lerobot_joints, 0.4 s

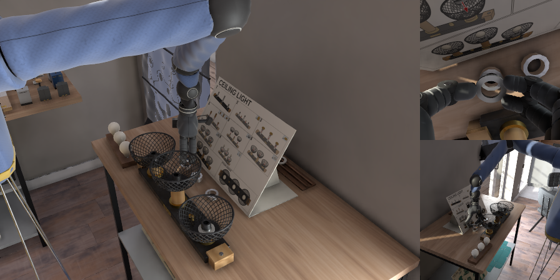R joints 100 19 -129 104 -52 5 -74, 684 -47 45, -7 4 -100, -40 -92 -1, 34, tips 0 -30 159, 15 27 160, -15 27 161. Torso joints 829. Base. Camera 179 -1085 877, 42 72 -55, 86 -51 -2
{"j1.pos": 100.2, "j2.pos": 19.1, "j3.pos": -128.6, "j4.pos": 104.3, "j5.pos": -52.2, "j6.pos": 5.2, "j7.pos": -74.2, "grip.pos": 22, "thumb_x.pos": 0.0, "thumb_y.pos": -29.5, "thumb_z.pos": 158.6, "index_x.pos": 15.2, "index_y.pos": 26.6, "index_z.pos": 159.8, "middle_x.pos": -15.2, "middle_y.pos": 27.4, "middle_z.pos": 160.6, "t1.pos": 828.8, "forward.pos": 0.0, "left.pos": 0.0, "turn_left.pos": 0.0}

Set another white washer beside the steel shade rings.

{"j1.pos": 96.6, "j2.pos": 19.9, "j3.pos": -126.3, "j4.pos": 103.0, "j5.pos": -54.1, "j6.pos": 2.8, "j7.pos": -75.8, "grip.pos": 13, "thumb_x.pos": 0.0, "thumb_y.pos": -24.7, "thumb_z.pos": 156.8, "index_x.pos": 15.2, "index_y.pos": 23.7, "index_z.pos": 158.5, "middle_x.pos": -15.2, "middle_y.pos": 22.5, "middle_z.pos": 158.9, "t1.pos": 824.7, "forward.pos": 0.0, "left.pos": 0.0, "turn_left.pos": 0.0}
